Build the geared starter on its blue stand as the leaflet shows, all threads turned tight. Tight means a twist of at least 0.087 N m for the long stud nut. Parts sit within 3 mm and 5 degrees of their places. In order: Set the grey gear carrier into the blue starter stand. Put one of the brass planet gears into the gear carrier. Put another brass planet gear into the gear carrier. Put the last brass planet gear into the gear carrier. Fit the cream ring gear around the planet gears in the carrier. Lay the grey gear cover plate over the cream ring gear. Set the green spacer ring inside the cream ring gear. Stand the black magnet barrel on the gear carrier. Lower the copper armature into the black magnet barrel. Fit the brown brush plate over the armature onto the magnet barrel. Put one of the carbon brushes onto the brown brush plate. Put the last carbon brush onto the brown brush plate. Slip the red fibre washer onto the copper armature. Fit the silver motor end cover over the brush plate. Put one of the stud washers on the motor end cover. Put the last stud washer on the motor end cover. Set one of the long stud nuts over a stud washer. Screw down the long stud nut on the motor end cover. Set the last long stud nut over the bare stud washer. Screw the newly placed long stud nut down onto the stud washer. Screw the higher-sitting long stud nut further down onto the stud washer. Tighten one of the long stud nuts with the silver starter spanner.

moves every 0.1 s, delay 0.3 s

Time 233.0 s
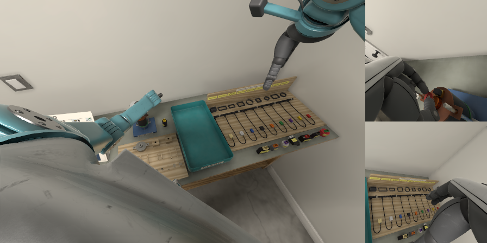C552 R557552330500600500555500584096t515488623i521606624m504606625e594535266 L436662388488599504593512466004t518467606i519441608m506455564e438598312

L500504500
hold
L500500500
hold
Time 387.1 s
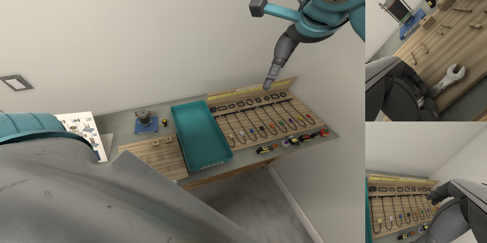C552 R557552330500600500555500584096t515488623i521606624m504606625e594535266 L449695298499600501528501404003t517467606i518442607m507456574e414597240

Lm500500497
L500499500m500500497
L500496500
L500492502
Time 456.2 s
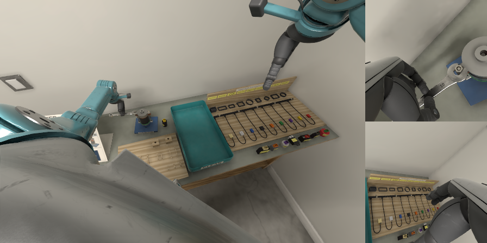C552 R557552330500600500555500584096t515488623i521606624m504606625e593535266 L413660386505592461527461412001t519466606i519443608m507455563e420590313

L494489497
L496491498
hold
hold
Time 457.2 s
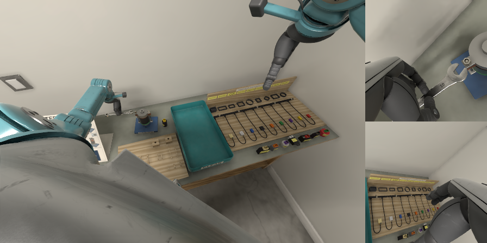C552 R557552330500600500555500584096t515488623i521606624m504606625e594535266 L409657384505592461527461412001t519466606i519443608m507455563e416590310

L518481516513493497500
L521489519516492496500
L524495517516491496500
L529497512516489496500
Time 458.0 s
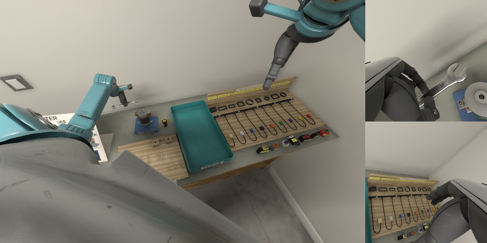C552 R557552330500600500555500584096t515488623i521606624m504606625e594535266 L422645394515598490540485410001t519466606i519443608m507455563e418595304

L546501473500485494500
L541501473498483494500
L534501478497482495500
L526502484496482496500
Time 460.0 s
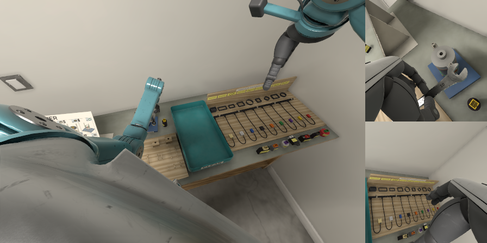C552 R557552330500600500555500584096t515488623i521606624m504606625e594535266 L462648377531594516593467514001t519466606i519443608m507455563e456605302

L504503499496481497500
L504503499495481497500
L503511500496485498500
L501522500498491499500
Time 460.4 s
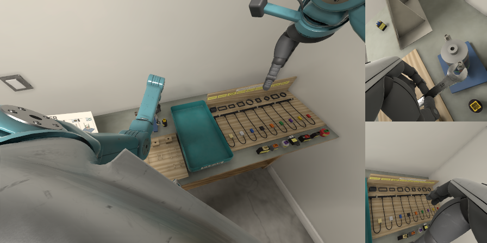C552 R557552330500600500555500584096t515488623i521606624m504606625e594535266 L464650377531593518584464540001t519466606i519443608m507455563e462602307

L500526500
L498520501500499500500
L497511502
L498505501
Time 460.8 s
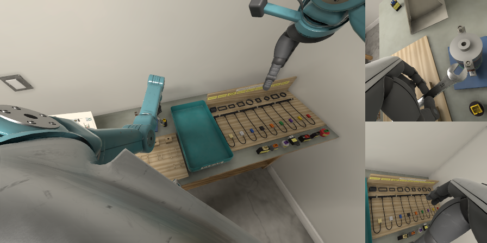C552 R557552330500600500555500584096t515488623i521606624m504606625e594535266 L465655377529594519572465559001t519466606i519443608m507455563e465599310

hold
hold
hold
hold
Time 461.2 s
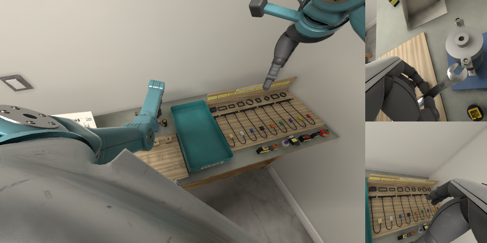C552 R557552330500600500555500584096t515488623i521606624m504606625e594535266 L464660378529594520572465560001t519466606i519443608m507455563e464599311

L499500501500501501500
L499499501499502502500
L499499501499502502500
L498500501
L498500502500501501500
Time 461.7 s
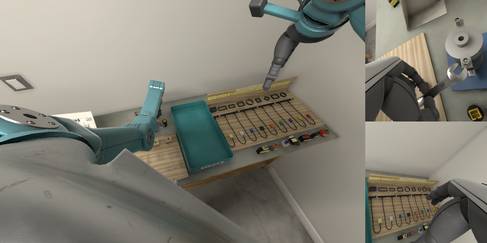C552 R557552330500600500555500584096t515488623i521606624m504606625e594535266 L464661378529594519573466559001t519466606i519443608m507455563e464599311

hold
hold
L499500500
hold
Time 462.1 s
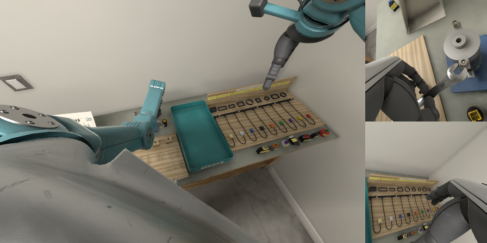C552 R557552330500600500555500584096t515488623i521606624m504606625e594535266 L463660378527595518574467558001t519466606i519443608m507455563e464598312

hold
L500500500500500499500
hold
L500500500501499499500
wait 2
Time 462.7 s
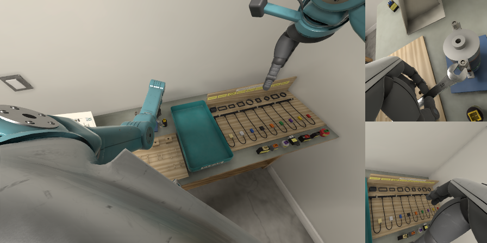C552 R557552330500600500555500584096t515488623i521606624m504606625e594535266 L463660378528594518574467558001t519466606i519443608m507455563e464598312

L500500500501500500500
hold
L500500500501499499500
hold
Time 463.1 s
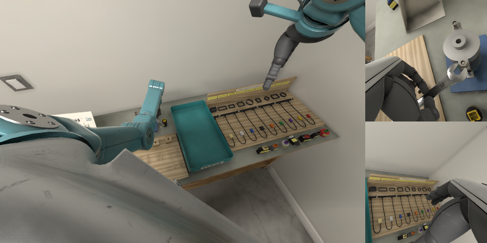C552 R557552330500600500555500584096t515488623i521606624m504606625e594535266 L463660378528594519574466559001t519466606i519443608m507455563e464598312

hold
hold
hold
hold
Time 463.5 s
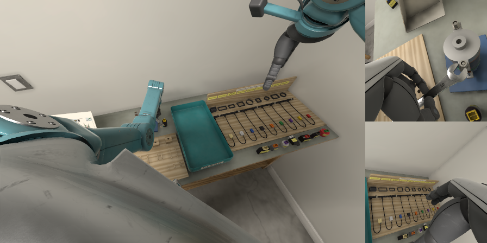C552 R557552330500600500555500584096t515488623i521606624m504606625e594535266 L463660378529593521573464559001t519466606i519443608m507455563e464599311

hold
L500500500501501500500
hold
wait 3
L500500501
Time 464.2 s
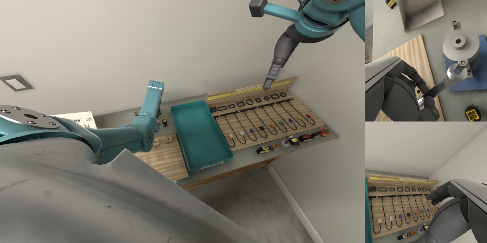C552 R557552330500600500555500584096t515488623i521606624m504606625e594535266 L463660378529593521573464558001t519466606i519443608m507455563e464599311

L499500501
L498499501
L498500501
L498500502
L498500502
L497499503
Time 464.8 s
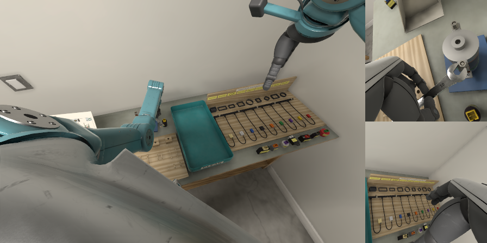C552 R557552330500600500555500584096t515488623i521606624m504606625e594535266 L463660379529593521573464558001t519466606i519443608m507455563e463599311

L496499503
L496500503
L496500502500501501500
L497500501500502501500
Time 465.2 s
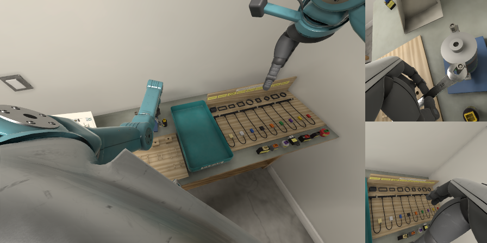C552 R557552330500600500555500584096t515488623i521606624m504606625e594535266 L462660380529593521573464558001t519466606i519443608m507455563e463599312

L498500500500502500500
L499500499500502500500
L499500499500503500500
L499500499500503500500
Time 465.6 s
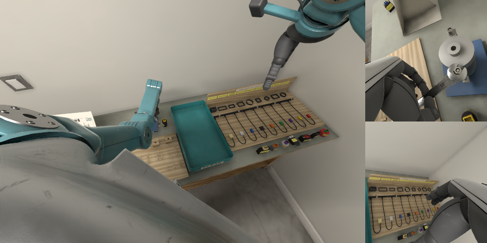C552 R557552330500600500555500584096t515488623i521606624m504606625e594535266 L460660380529594521574465557001t519466606i519443608m507455563e462598313

L499500500500502500500
L499500500500501500500
hold
hold
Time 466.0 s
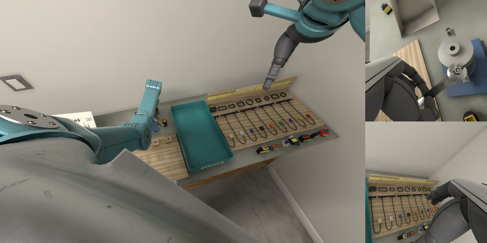C552 R557552330500600500555500584096t515488623i521606624m504606625e594535266 L460660380530593520576464554001t519466606i519443608m507455563e462599312

L500500500500501500500
L499500500
L499500499500502500500
hold
L499500499500502500500
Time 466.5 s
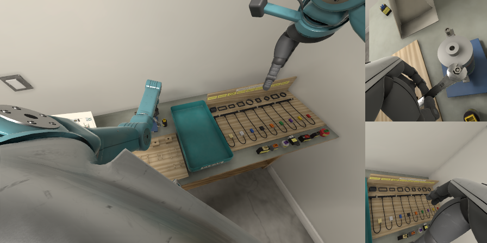C552 R557552330500600500555500584096t515488623i521606624m504606625e594535266 L460660380530593519577464553001t519466606i519443608m507455563e461599312

Le495501499
L499500499500501500500
L498500499500501500500
hold
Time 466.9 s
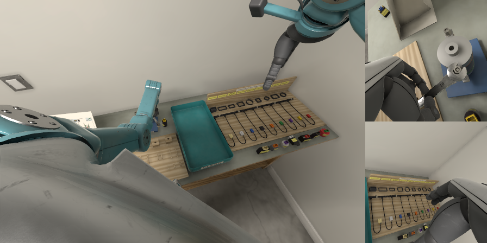C552 R557552330500600500555500584096t515488623i521606624m504606625e594535266 L459660380530593519578464551001t519466606i519443608m507455563e461599311

L499499500500501500500
hold
hold
hold
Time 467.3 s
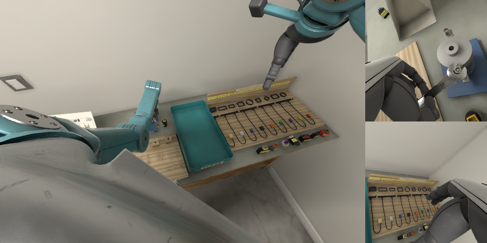C552 R557552330500600500555500584096t515488623i521606624m504606625e593535266 L459661379530593518579464550001t520466606i519443608m507455563e460600311

L500500500500498500500
L501500501500497500500
L501500501500496500500
L501500501500496500500
L502500501500496500500
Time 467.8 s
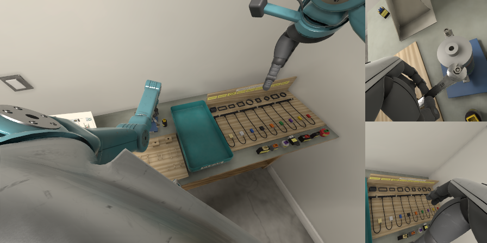C552 R557552330500600500555500584096t515488623i521606624m504606625e594535266 L459661380530594519578465551001t519466606i519443608m507455563e460600311

L502500501500497500500
L503500500500497500500
L504500498
L506499497
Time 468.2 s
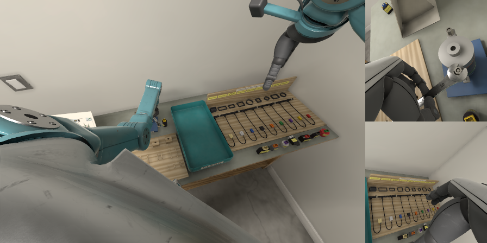C552 R557552330500600500555500584096t515488623i521606624m504606625e594535266 L460661380529594520575465555001t519466606i519443608m507455563e461599312

L507499495
L508498494
L507497493
L505495491500503500500
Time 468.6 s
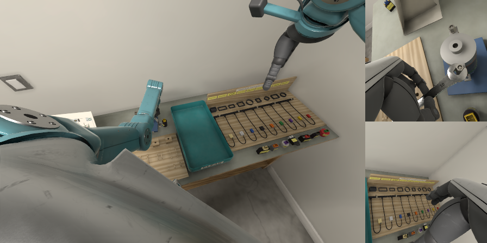C552 R557552330500600500555500584096t515488623i521606624m504606625e594535266 L462660379529594521574465557001t519466606i519443608m507455563e462599312

L502495486500508501500
L498500480501513502500
L495508475501517503500
L495512473501519503500
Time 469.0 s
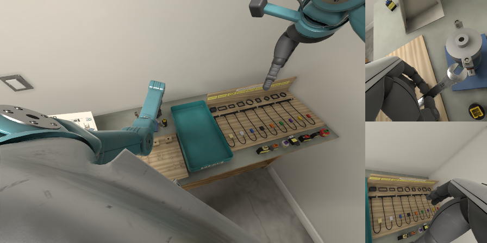C552 R557552330500600500555500584096t515488623i521606624m504606625e594535266 L464659376529594520576465555001t519466606i519443608m507455563e463601309

L495512473501520504500
L494511473502520504500
L494512472501520503500
L495512472501520503500e475508468
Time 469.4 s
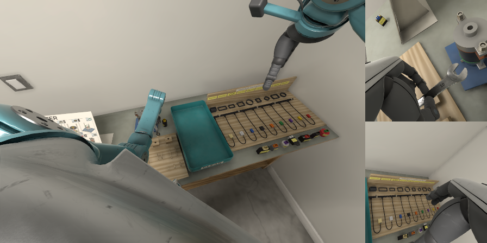C552 R557552330500600500555500584096t515488623i521606624m504606625e594535266 L462662365529595514588467534001t519466606i519443608m507455563e460607297

L495512473501519503500e465505473
L494511474501519503500e458501477
L494512473501520503500e456497480
L495512472501520503500e462495479
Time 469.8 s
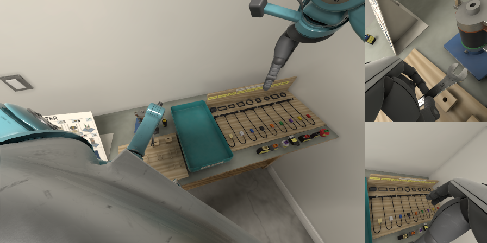C552 R557552330500600500555500584096t515488623i521606624m504606625e594535266 L460667354528596508596472506001t519466606i519443608m507455563e451612283

L495512472501519503500
L495511473501519503500
L494511473501520503500
L494512473502520503500
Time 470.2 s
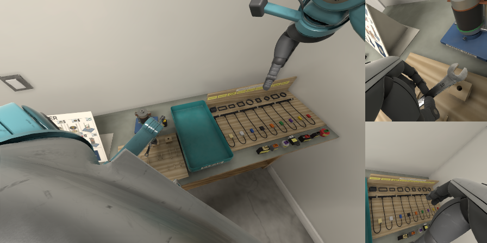C552 R557552330500600500555500584096t515488623i521606624m504606625e594535266 L458672342524597502595477478001t519466606i519443608m507455563e435611274

L495512473502519503500
L495512472501519503500
L495511472501520504500e476487487
L495511473501520504500
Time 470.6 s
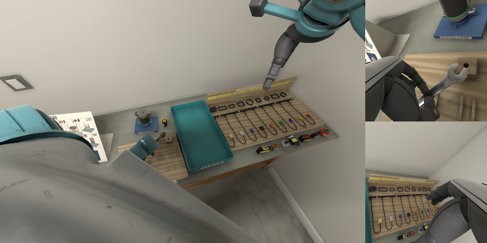C552 R557552330500600500555500584096t515488623i521606624m504606625e594535266 L455677330520598498586482452001t519466606i519443608m507455563e425608264

L495512473501519503500
L495512472501519503500
L495512471501520503500
L495512472502520503500
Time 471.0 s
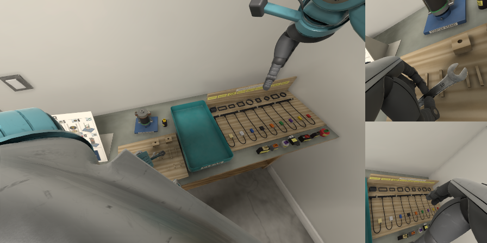C552 R557552330500600500555500584096t515488623i521606624m504606625e594535266 L453681319513599495569487429001t519466606i519443608m507455563e415603258

L495512473502519503500e485488495
L495511474501518503500
L495510476501517503500
L497511483501512502500
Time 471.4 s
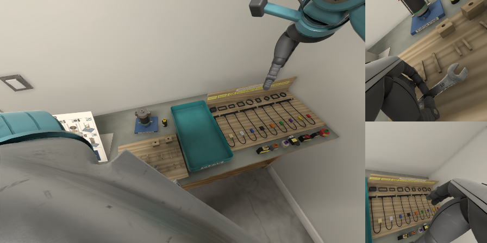C552 R557552330500600500555500584096t515488623i521606624m504606625e594535266 L451687307507600494547492412001t519466606i519443608m507455563e408598253

L498511490500506501500
L500510496
L500509500500501500500
hold
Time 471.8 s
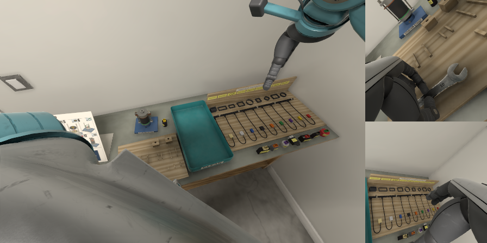C552 R557552330500600500555500584096t515488623i521606624m504606625e594535266 L449691298502600495528494404001t519466606i519443608m507455563e405595252

hold
hold
Lt500496497i500503499
Lt499500500i500501500
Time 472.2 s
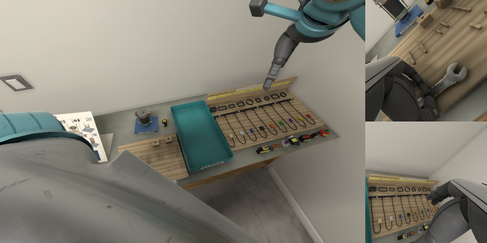C552 R557552330500600500555500584096t515488623i521606624m504606625e594535266 L449694298502600495526494404001t519465606i519443608m507455563e406596252

Lt500501500i500499500
Lt500502500i500498500
Lt500503500i500498500
Lt500503500i500497500
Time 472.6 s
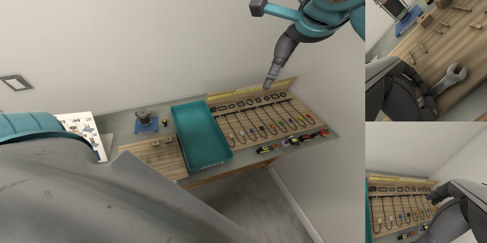C552 R557552330500600500555500584096t515488623i521606624m504606625e594535266 L449694298502600495526494404002t519466606i519442609m507455563e406596252

Lt499508501i499491499m500501504
Li498490499m500502507
Lt498506500m500502507
Lt499502500m500501507
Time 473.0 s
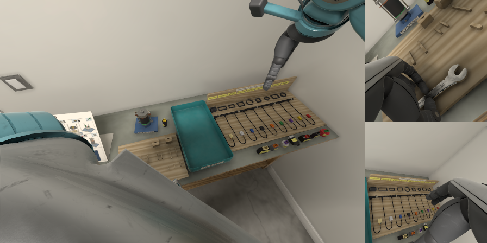C552 R557552330500600500555500584096t515488623i521606624m504606625e594535266 L449694298502600495526494404007t519469606i519440608m507455563e406596252

Lm500500505
hold
hold
Lm500500501
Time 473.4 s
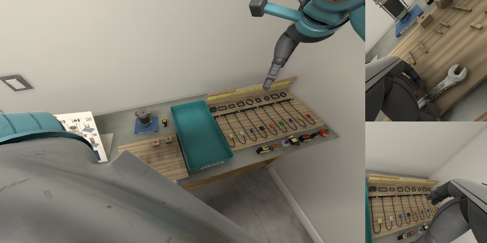C552 R557552330500600500555500584096t515488623i521606624m504606625e594535266 L449694298502600495526494404017t517476606i517430608m507457571e406596252

L500497500
L500492500
L500484500
L500475500
L500464500e483484500
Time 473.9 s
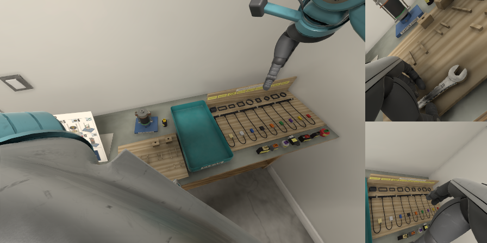C552 R557552330500600500555500584096t515488623i521606624m504606625e594535266 L449693298502600495527494404017t517476607i517430608m507457574e406596251

L500454500e479480501
L500453500e480480501
L500461500e485484500
L500475499e492490500
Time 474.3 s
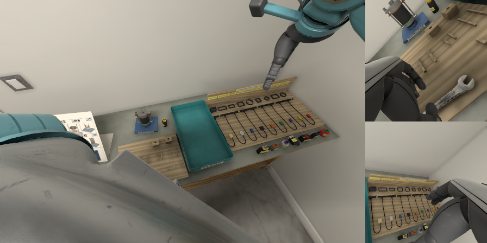C552 R557552330500600500555500584096t515488623i521606624m504606625e594535266 L449681298502600495527494404017t517476607i517430608m507457574e401591251

L500489500
hold
hold
hold
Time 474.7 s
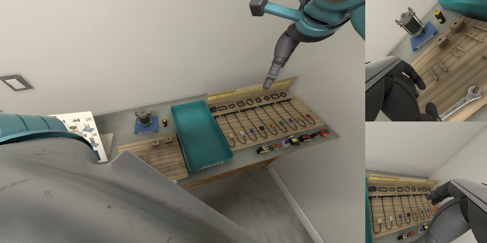C552 R557551330500600500555500584096t515488623i521606624m504606625e594535266 L449667298502600495526494404017t517476607i517430608m507457574e394584251

hold
hold
hold
hold
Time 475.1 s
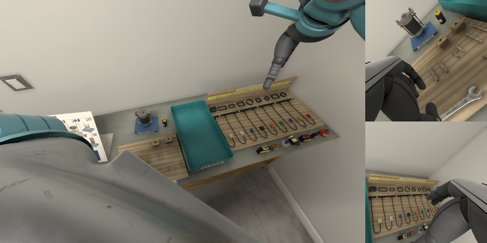C552 R557551330500600500555500584096t515488623i521606624m504606625e594535266 L449667298502600495526494404017t517476607i517430608m507457574e394584251

hold
hold
hold
hold
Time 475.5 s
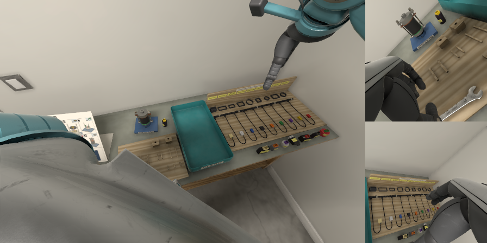C552 R557551330500600500555500584096t515488623i521606624m504606625e594535266 L449667298502600495526494404017t517476607i517430608m507457574e394584251

done
